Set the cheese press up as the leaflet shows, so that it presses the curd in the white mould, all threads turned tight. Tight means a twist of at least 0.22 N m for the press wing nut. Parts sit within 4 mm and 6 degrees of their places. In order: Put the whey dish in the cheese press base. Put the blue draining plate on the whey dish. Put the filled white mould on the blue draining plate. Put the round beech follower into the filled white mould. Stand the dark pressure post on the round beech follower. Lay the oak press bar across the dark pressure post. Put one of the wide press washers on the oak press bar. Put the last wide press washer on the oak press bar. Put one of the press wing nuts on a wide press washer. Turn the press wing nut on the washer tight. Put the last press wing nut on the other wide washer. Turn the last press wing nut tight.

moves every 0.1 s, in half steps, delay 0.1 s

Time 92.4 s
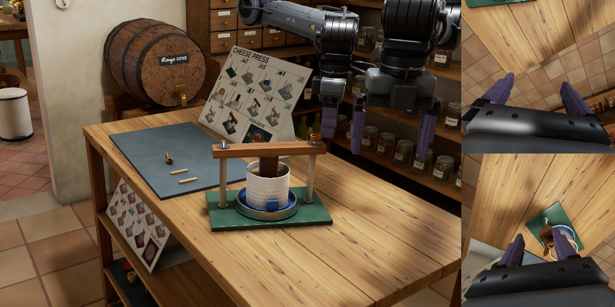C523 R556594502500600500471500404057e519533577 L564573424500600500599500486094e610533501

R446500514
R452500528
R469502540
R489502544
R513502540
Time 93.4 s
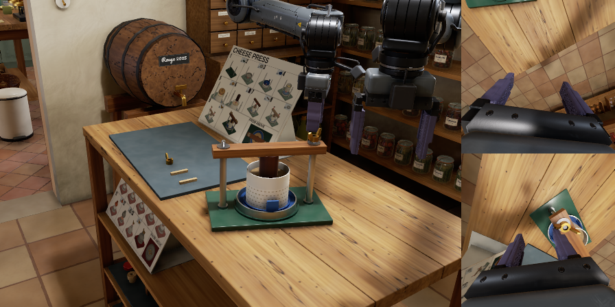C523 R552594513499600500471500404058e512532585 L564573424500600500599500486094e610533501

R529498461
R507498458
R486500463
R467500471
R451500486
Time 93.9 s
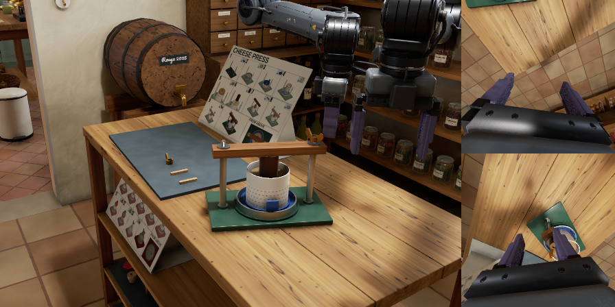C523 R558594503500600500471500404057e519533577 L564573424500600500599500486094e610533501

R449500498
R465500503
hold
R498500501
hold
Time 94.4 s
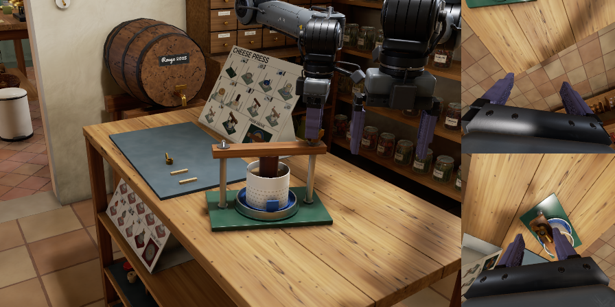C523 R548594502500600500471500404058e517533580 L564573424500600500599500486094e610533501

R497502503
R482502516
R469500529
R475500540
R493500542
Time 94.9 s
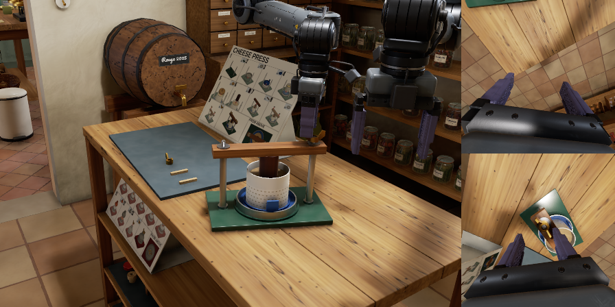C523 R545594505500600500471500404058e514533584 L564573424500600500599500486094e610533501

R516502537
R535502529
R551500513
R558500496
R554500478
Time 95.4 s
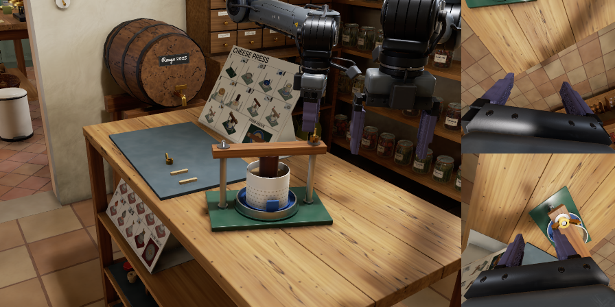C523 R550595513500600500471500404058e511532587 L564573424500600500599500486094e610533501

R544500467
R522500459
R503500457
R482498464
R464498474
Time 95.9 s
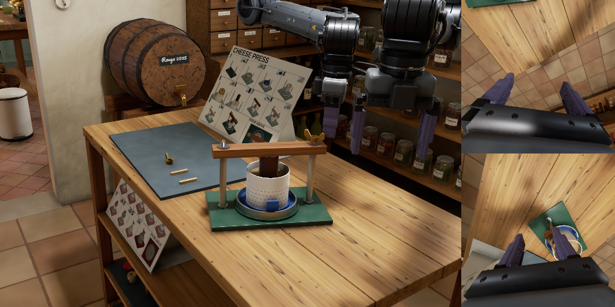C523 R559595505500600500471500404057e519533578 L564573424500600500599500486094e610533501

R450500489
R444500503
R448502521
R459502535
R478500541
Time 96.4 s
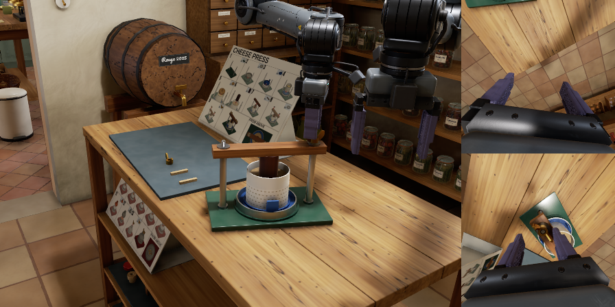C523 R546595503500600500471500404058e516533582 L564573424500600500599500486094e610533501

R497500543
R520502536
R540502527
R551502509
R556500492
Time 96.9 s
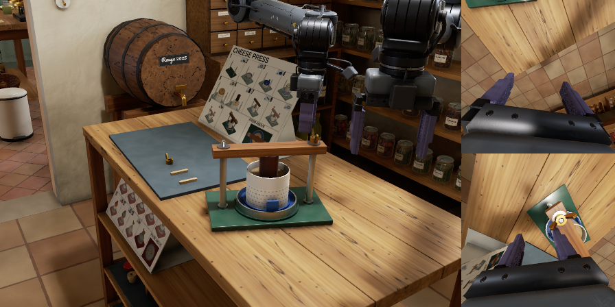C523 R548595513500600500471500404058e512532588 L564573424500600500599500486094e610533501

R551500477
R541500465
R520500460
R501498458
R478498465
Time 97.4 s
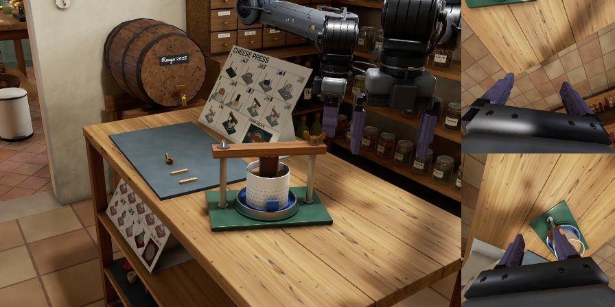C523 R559595506499600500471500404057e518533579 L564573424500600500599500486094e610533501

R463500472
R474502471
R488502470
R481502487
R466504507
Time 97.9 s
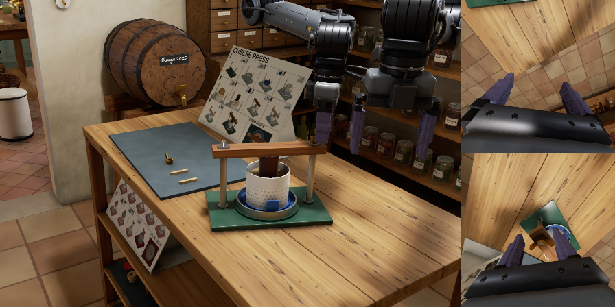C523 R553595498500600500471500404058e521532576 L564573424500600500599500486094e610533501

R475504512
hold
hold
hold
R500500500500496500500
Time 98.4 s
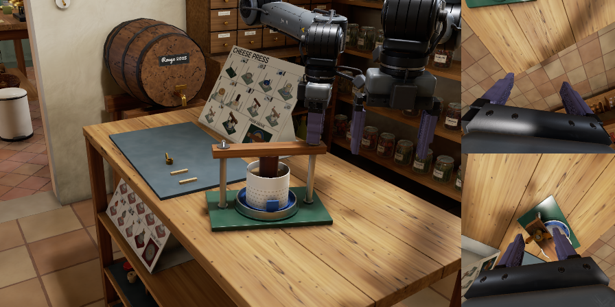C523 R549596499500600500471500404058e520533578 L564573424500600500599500486094e610533501

R500500500500490500482
hold
hold
hold
hold
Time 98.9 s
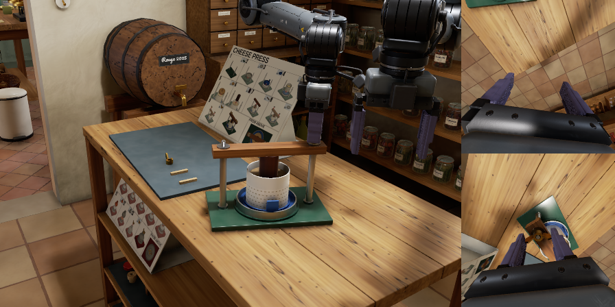C523 R549596499500600500475500403049e520533579 L564573424500600500599500486094e610533501

hold
R500500500500506500500
R500500500500542500500
R500500500500580500500
R500500500500596500500
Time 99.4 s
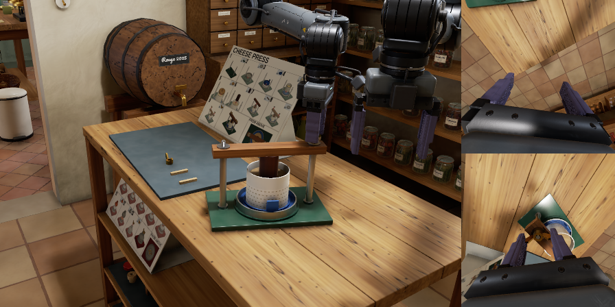C523 R549596499500600500454500411049e520533578 L564573424500600500599500486094e610533501

R500500500500598500500
R500500500500598500500e514498491
R500500500500600500500e504500501
R500500500500600500500e503500501
R500500500500592500500
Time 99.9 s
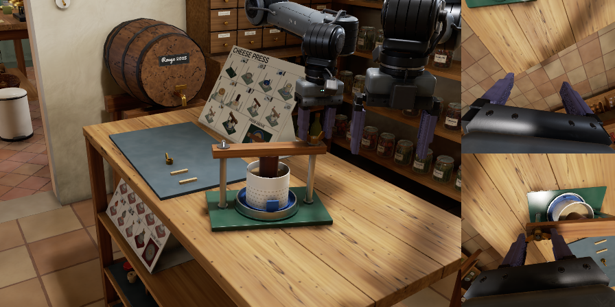C523 R549596499500600500401500485049e524532575 L564573424500600500599500486094e610533501

R500500500500556500500
R500500500500520500500
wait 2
R500500500500502500510
R500500500500502500509
hold
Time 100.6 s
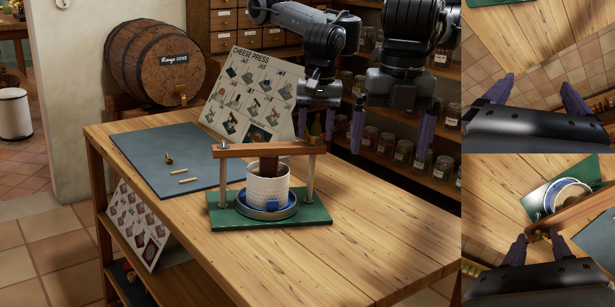C523 R549596499500600500402500518049e525532573 L564573424500600500599500486094e610532501

hold
hold
hold
R494482502500496500500e461504498
R484454509498490501500e405504491
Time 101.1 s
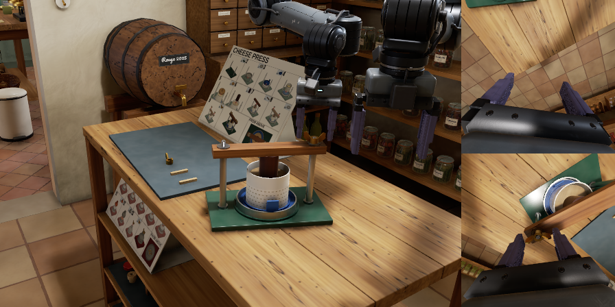C523 R549596499500600500402500519058e526532573 L564573424500600500599500486094e610532501

R459452524500474500512e393500508
R434474543502454499500e421498547
R421498553502442499500
R417516555502440499500
R417528550500440500500
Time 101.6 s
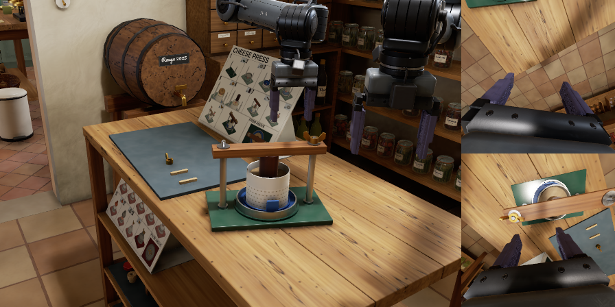C523 R533589509500600500402500481070e504532582 L564573424500600500599501486094e610533501

R419534549500442500500
R419536549500442500500
R419536549498442501500
R419538549498442501500
R417538550499442503500
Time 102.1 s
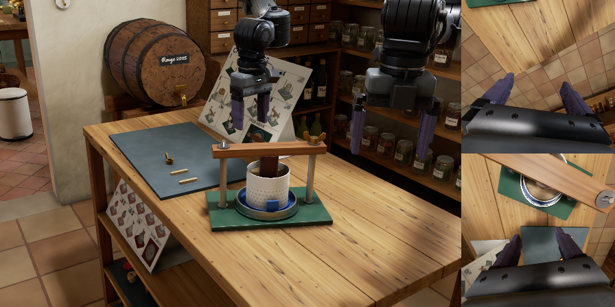C523 R511598523501600500427500431070e520530605 L564573424500600500599501486094e610533501

R417536550501442502500
R419536549501442502500
R419538549500444500500
R419536549500444500500
R420536551498442501500
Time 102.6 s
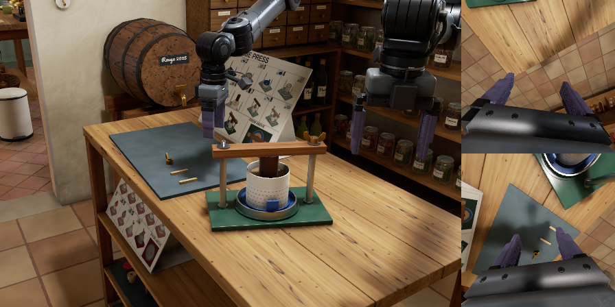C523 R488609537500600500475501403070e537527607 L564573424500600500599500486094e610533501

R419536549498442501500e488508483
R421536549500442500500e468512485
R417534550501442502500
R424532546500446500500
R433528541500454500500
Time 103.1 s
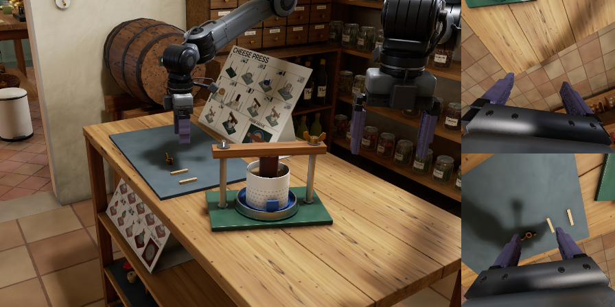C523 R465619551500600500531500405070e533529602 L564573424500600500599500486094e610533501

R452520528500468500500
R479508513500486500500
hold
hold
hold
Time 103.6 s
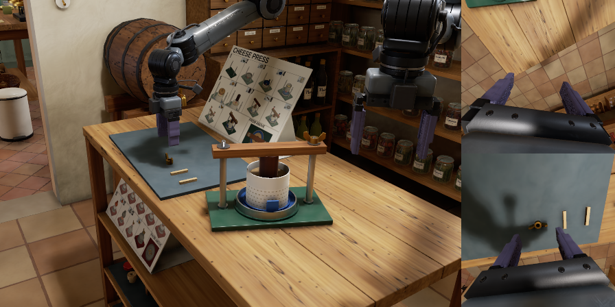C523 R457622556500600500549500413070e524530601 L564573424500600500599500486094e610533501

R502528499
R502552499
R500546500
R500530500
R502524499
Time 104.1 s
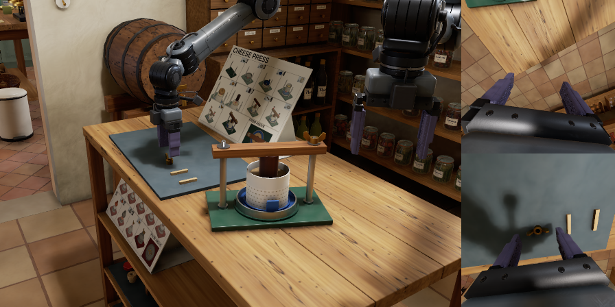C523 R457631556500600500549500413070e520531601 L564573424500600500599500486094e610533501

R501522502
R498522501
R500522500
hold
R500504500
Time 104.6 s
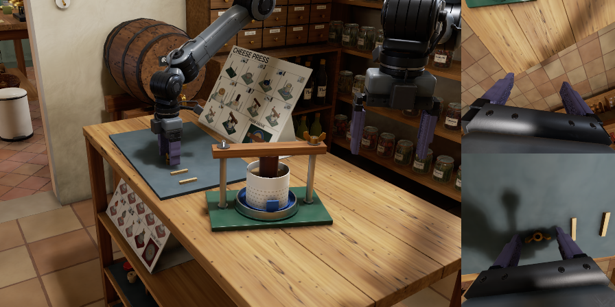C523 R458637556500600500549500413070e517531599 L564573424500600500599500486094e610533501

hold
hold
R500498500500502500469
hold
hold
hold
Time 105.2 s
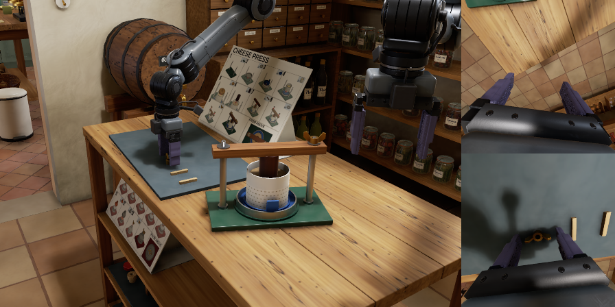C523 R457637556500600500548500412070e517531599 L564573424500600500599500486094e610533501

hold
hold
hold
hold
R510470484500492500490
R520438466500482500500
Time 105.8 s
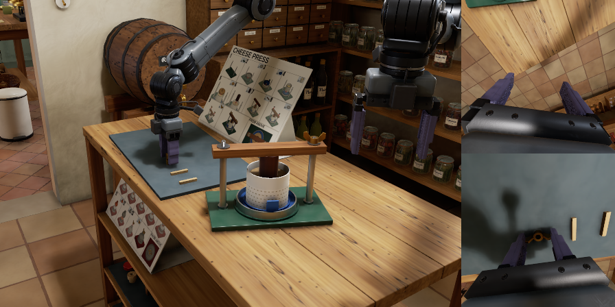C523 R457637556500600500548500412049e517531599 L564573424500600500599500486094e610533501

R532434450500472500500
R539442439500466500500
R541446432500464500500
R541448432500464500500
R542448434500462500500
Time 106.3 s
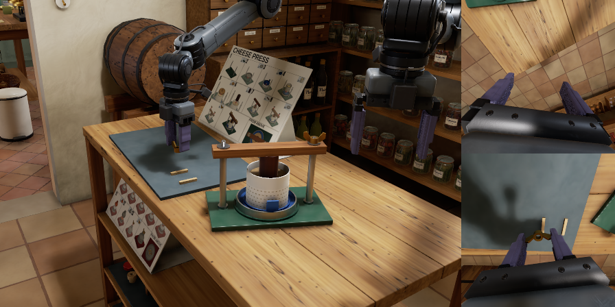C523 R466621541500600500569500428049e522530602 L564573424500600500599500486094e610533501

R543446433500462500500
R543446431499464498500
R540448430499464498500
R541448432502464499500
R542448434502464499500
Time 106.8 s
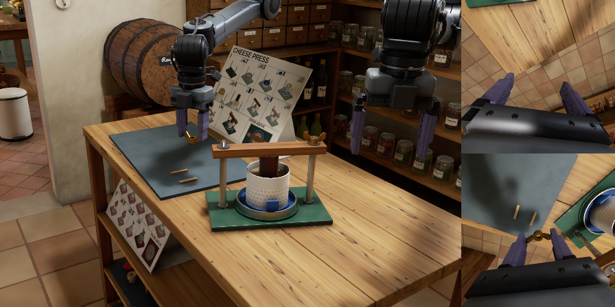C523 R478606523500600500590500457049e521531598 L564573424500600500599500486094e610533501

R543448431499464498500
R541448432499464498500
R541452432500464500500
R542460434500464500500
R540474436500466500500
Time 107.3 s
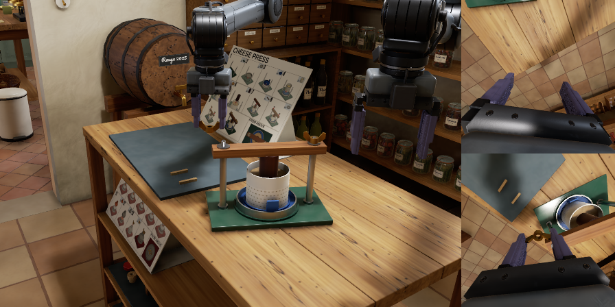C523 R490591504500600500600500491049e522533585 L564573424500600500599500486094e610533501

R536486442500470500500
R520494466500482500500
hold
hold
hold
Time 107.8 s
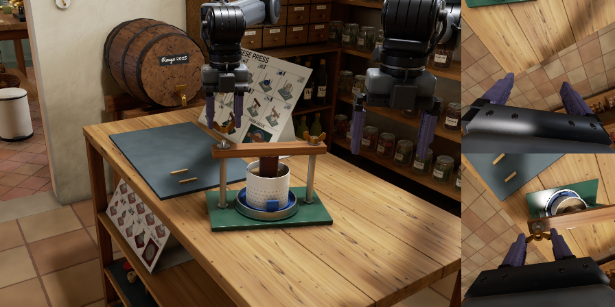C523 R497587492500600500599500513049e520532576 L564573424500600500599500486094e610533501

R500516500
R498530501
R499528503
R500518500
R500516500
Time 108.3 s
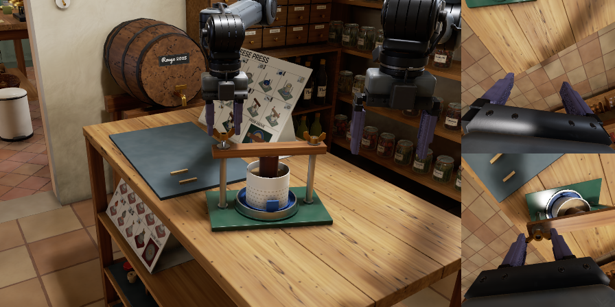C523 R497592492500600500599500513049e517533577 L564573424500600500599500486094e610533501

R500514500
R500508500
hold
hold
R502504499500546500500
R502506499500592500500
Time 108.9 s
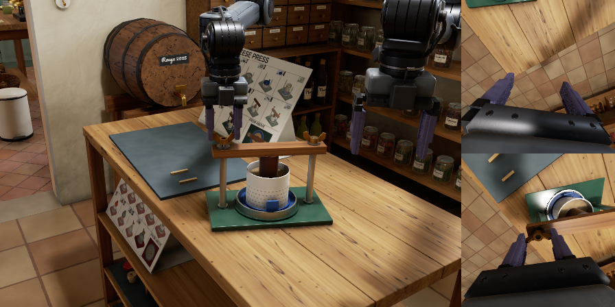C523 R497594492500600500599500513049e516533578 L564573424500600500599500486094e610533501

R502506499499606498500
R502506499500608500500
R502506499500610500500
R500504500498610501500
R500504500498610501500
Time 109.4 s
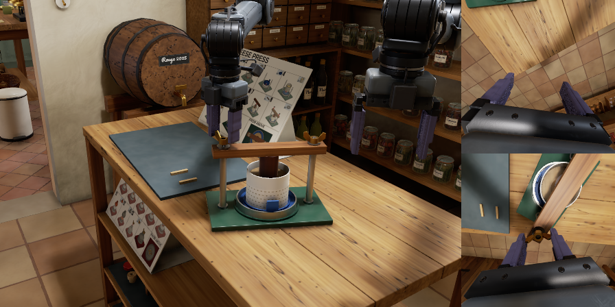C523 R497594492500600501567501426049e516533580 L564573424500600500599500486094e610533501

R500504500500610500500
R500504500500610500500
R500506500500602500510
R500506500500564500509
hold
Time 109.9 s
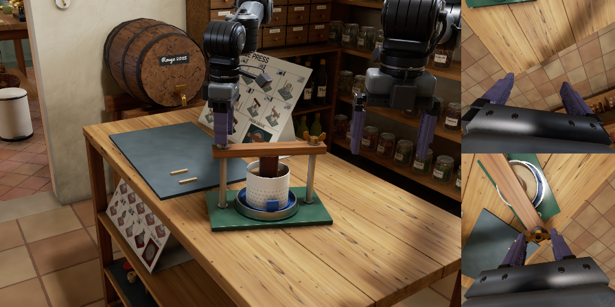C523 R497595492500600501471501404049e516533579 L564573424500600500599500486094e610533501

R500504500500504500500
hold
hold
R499500503
R484500509
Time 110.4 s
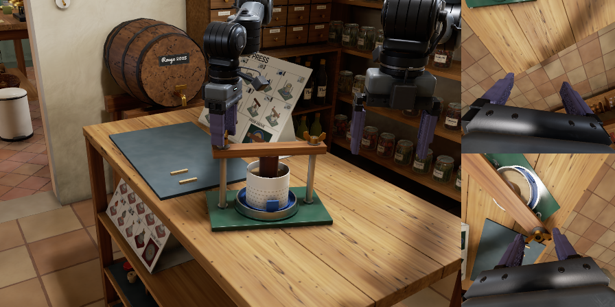C523 R497595492500600501462501408058e516533579 L564573424500600500599500486094e610533501

R470498516
R473496528
R487496538
R497498543
R506498538
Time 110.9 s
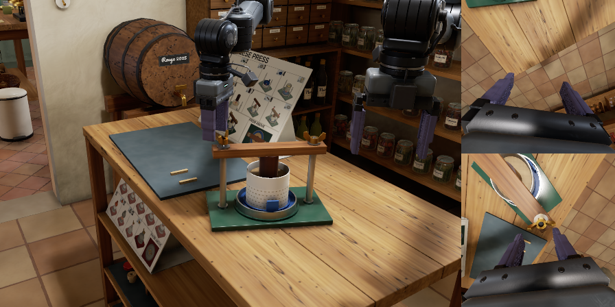C523 R492594498500600500462500408058e517533584 L564573424500600500599500486094e610533501

R519500534
R532502527
R546502512
R552500498
R550500479
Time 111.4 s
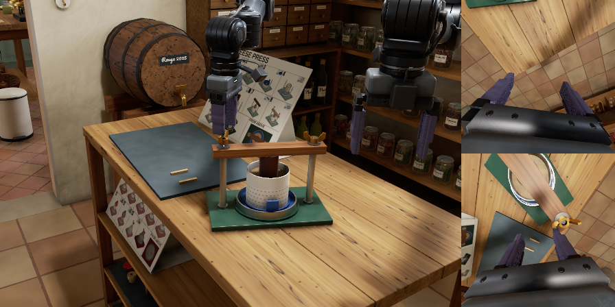C523 R498594506500600500462500408058e518532593 L564573424500600500599500486094e610533501

R546500466
R529500459
R507500458
R488500462
R469498470
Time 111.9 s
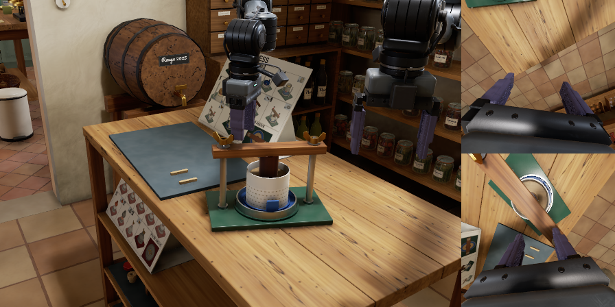C523 R507595498500600501462501408057e516533586 L564573424500600500599500486094e610533501

R453498486
R444500503
R448500521
R456500533
R474502542
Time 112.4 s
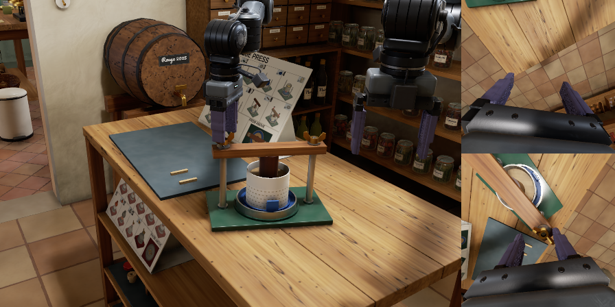C523 R496594496501600500462501407058e517533582 L564573424500600500599500486094e610533501

R493502544
R517502539
R533502529
R548502512
R555502495
